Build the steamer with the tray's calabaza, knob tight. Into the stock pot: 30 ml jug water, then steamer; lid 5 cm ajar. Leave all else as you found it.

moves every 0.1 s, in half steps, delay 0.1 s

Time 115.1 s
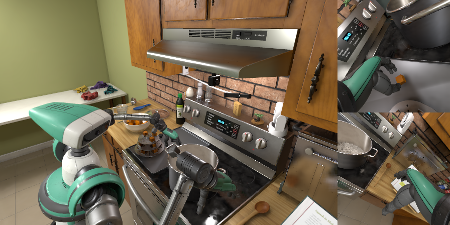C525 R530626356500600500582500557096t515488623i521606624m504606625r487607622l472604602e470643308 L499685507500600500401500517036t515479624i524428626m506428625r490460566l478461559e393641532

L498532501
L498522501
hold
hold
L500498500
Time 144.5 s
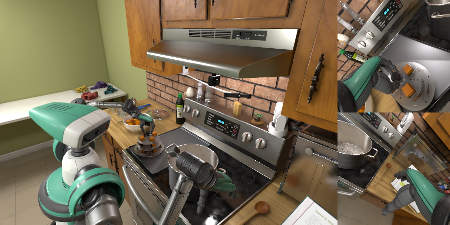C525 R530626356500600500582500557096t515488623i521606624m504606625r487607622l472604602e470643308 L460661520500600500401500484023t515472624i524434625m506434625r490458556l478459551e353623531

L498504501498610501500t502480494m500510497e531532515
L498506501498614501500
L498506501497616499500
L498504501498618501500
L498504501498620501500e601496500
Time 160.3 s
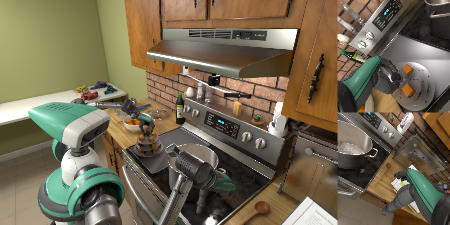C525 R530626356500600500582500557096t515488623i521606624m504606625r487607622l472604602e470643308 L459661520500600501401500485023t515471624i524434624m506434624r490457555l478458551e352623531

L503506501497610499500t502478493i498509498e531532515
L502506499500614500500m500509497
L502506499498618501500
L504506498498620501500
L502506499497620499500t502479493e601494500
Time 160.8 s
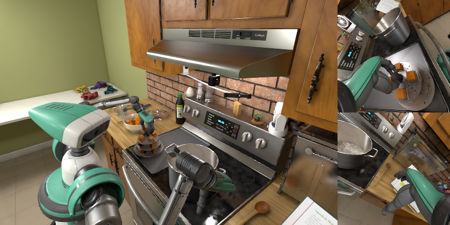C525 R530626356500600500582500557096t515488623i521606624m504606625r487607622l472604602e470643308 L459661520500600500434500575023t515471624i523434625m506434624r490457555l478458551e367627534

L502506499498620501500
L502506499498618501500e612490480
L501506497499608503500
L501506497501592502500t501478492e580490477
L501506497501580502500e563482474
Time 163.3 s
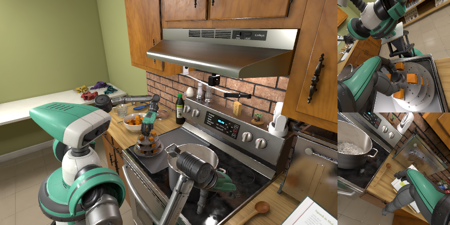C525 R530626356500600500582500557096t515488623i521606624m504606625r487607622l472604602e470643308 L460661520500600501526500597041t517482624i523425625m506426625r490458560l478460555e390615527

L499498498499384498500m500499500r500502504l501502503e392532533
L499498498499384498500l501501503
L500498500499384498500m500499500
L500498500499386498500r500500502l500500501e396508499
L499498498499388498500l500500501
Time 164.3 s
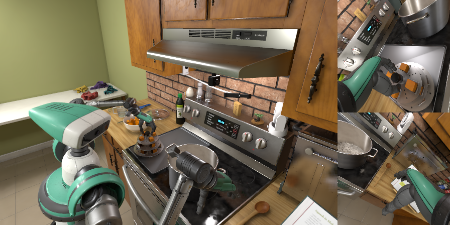C525 R530626356500600500582500557096t515488623i521606624m504606625r487607622l472604602e470643308 L459661520500600499401500489042t515482624i524425625m506425625r490460566l478461560e352620530

L502498499501472497500
L500498500
hold
hold
hold
L500496500501500502500t500495500i500504500m500505500
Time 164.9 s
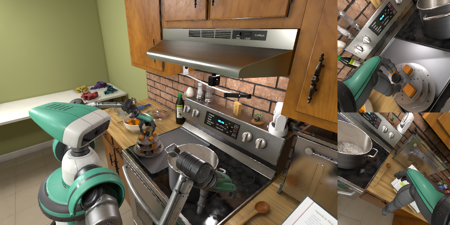C525 R530626356500600500582500557096t515488623i521606624m504606625r487607622l472604602e470643308 L460661520501600500403501477042t515482624i524425625m506425625r490460566l478461560e352620530

L499494498502500504500
L499496498i500504500m500505500
L500502500t500497500i500504500m500505500
Lt500497500i500504500m500505500
Lt500497500i500504500m500505500
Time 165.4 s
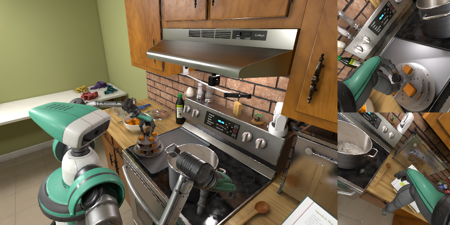C525 R530626356500600500582500557096t515488623i521606624m504606625r487607622l472604602e470643308 L460660520500600500403500477029t516476624i524432625m506433625r490460566l478461560e353620530

Lt499496500i500504500m500505500
Lt499501500i500504500m501500500
L500504500i500504500m500499500
L500508500500504500500t500493499i499502500m500504499
L497508499500528500500t502480495i499506498m499510497r500500497l501500498
L497506499500554500500t503471491i498511496m499514495
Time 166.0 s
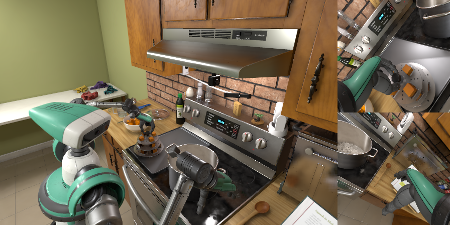C525 R530626356500600500582500557096t515488623i521606624m504606625r487607622l472604602e470643308 L460661520500600501402500480025t515475624i524435625m506435625r490460566l478461559e352621530

L498506501501568502500t503469488i498514495m499515493r500500497l501500497
L500504500498570501500i498515495r500500497
L501504497498570501500t497471489i498516495l501500498e522502505
L501506497500572500500r500500497l500500498
L499506498500572500500t494471489m501513495l500500498
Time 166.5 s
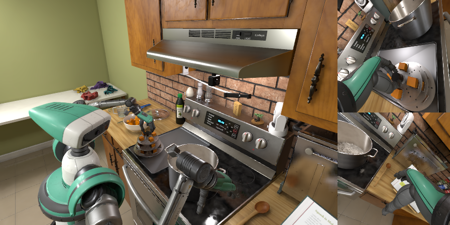C525 R530626356500600500582500557096t515488623i521606624m504606625r487607622l472604602e470643308 L460661520500600501407500536021t522472624i523434625m504438624r490460561l479461556e356623532

L499506498498572501500t493471489r500499497l500500498
L499506498498572501500t491471489i499517494m501512495r500499497l500499498
L499506498500568500500e552494503
L497506499500546500500t487471489r500499498l500499498
hold
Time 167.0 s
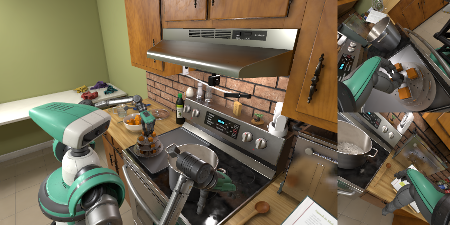C525 R530626356500600500582500557096t515488623i521606624m504606625r487607622l472604602e470643308 L460661520501600501442500582020t525472624i523434625m505440624r490459557l478460552e367622533

Lt484471488m501510495r500499499l500499499
hold
Lt482471488r499499499
hold
L500506500501502502500t489477492i499513496m500508497r500499500
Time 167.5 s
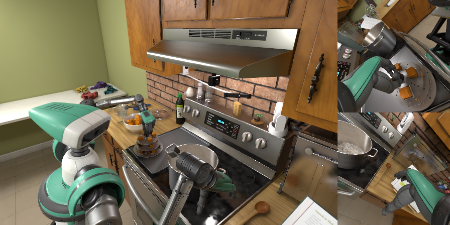C525 R530626356500600500582500557096t515488623i521606624m504606625r487607622l472604602e470643308 L460661520501600501445500584020t525472624i523434625m506439624r490458556l478459551e367622533

L500506500501488502500t495493498i500504499m500503499r501500500
L500506500500474500500t500501500i500499500m500499500
L498506501500466500500t500501500
L498504501500462500500t500501500i500498500m500498500
L500500500500462500500t500501500i500497500m500498500
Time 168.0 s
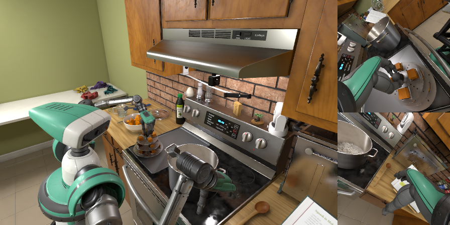C525 R530626356500600500582500557096t515488623i521606624m504606625r487607622l472604602e470643308 L460662520500600501430499572025t525475624i524432625m506437625r491457556l478458551e362623533

L500494500500464500500t499504500i500494500m500493500r500501502l500501501e472496495
L500492500500476500500t494508500i500492500m500488500r499501502
L500488500t492507500i500496500m500490500r499502506l501502505
L500478500t493503500l501501504
L499466503501502497500
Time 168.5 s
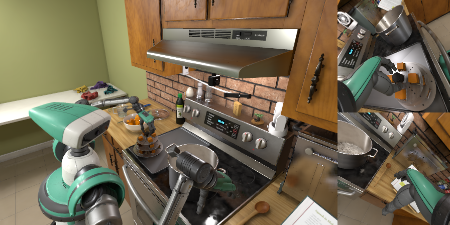C525 R530626356500600500582500557096t515488623i521606624m504606625r487607622l472604602e470643308 L460660520500600501417499555043t518482624i524425625m506425625r490460560l479460554e359622532

L491468524507514486500r500500502l500500502
L479478547513528475500t499500500r500500502
L472492563516538468500r500500502l500500502
L471498568518540463500r500500502l500500502
L472502570518540463500r500500502
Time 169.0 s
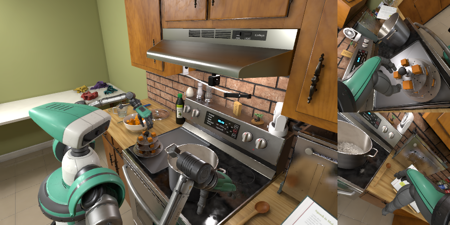C525 R530626356500600500582500557096t515488623i521606624m504606625r487607622l472604602e470643308 L456654530519598509430507572043t516482624i524425625m506424625r490460564l478461558e352628532

L474502569520540462500
L474504569521542464500l501500501
L473504571520542462500e488514497
L473504571518540463500e493508499
L475502571518540463500e503504501
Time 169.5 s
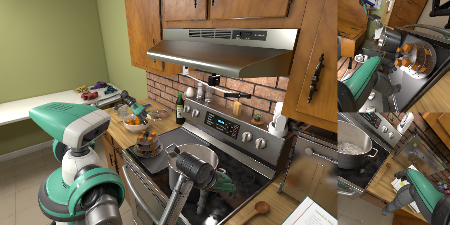C525 R530626356500600500582500557096t515488623i521606624m504606625r487607622l472604602e470643308 L450654548554583511464511593043t516482624i524425625m506424625r490460566l479461559e346633531

L475504571519540465500
L478506567520538467500
L483504554516530473500
L490502535511520482500
L495500518505510491500
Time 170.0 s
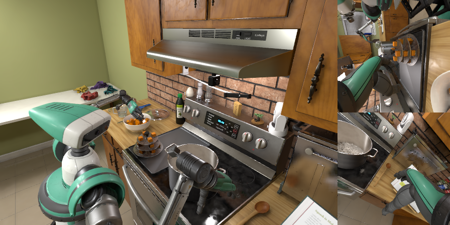C525 R530626356500600500582500557096t515488623i521606624m504606625r487607622l472604602e470643308 L445655564578563502496502600043t516482624i524425625m506424625r490460566l479461560e351634533

hold
hold
hold
hold
Li500499500
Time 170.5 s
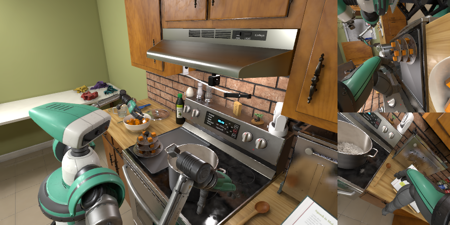C525 R530626356500600500582500557096t515488623i521606624m504606625r487607622l472604602e470643308 L445655565579561501499501600043t516482624i524425625m506424625r490460566l479461560e352634533

Lt499506501i500491500m501497501r500500501
Lt498524500i500473496m500482499r499498515l500501505
Lt500541492i498457488m499465494r497476542l499494528
Lt500543484i497460484m498459488r494435544l494462544
Lt500530483i498475487m498466486r498414518l491421522
Lt500514489i499488492r501436495l492426497
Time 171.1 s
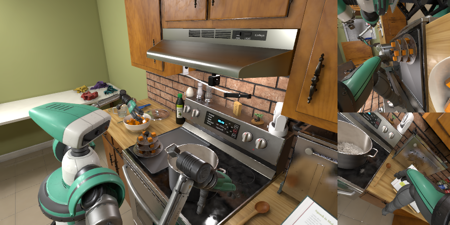C525 R530626356500600500582500557096t515488623i521606624m504606625r487607622l472604602e470643308 L445655565579561501499500600096t515531612i521375611m504379615r485399616l474420606e352634533

Lm500490493l496458482
Lt501501498m500496497r501492495l500488489
Lt500501499l500495494
Ll499496495 B500503500
B500509500
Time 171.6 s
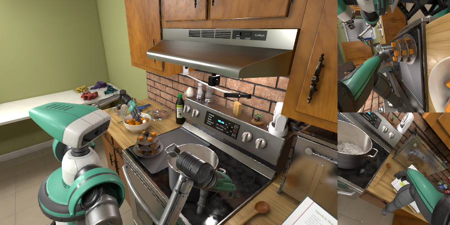C525 R530626356500600500582500557096t515488623i521606624m504606625r487607622l472604602e470643308 L445655565579561501499500600096t515536607i521371607m504370608r488370604l470378587e352634533

Ll499497497 B500516500
B500523501
B499530501
B499536501
B499541501
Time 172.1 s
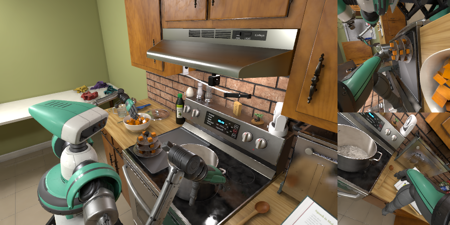C525 R523626367500600500582500557096t515488623i521606624m504606625r487607622l472604602e463643319 L437655576579562501499500600096t515536606i521371607m504369608r488369604l469375583e344634543

B500546501
B499551501
B499555502
B499558502
B499561501
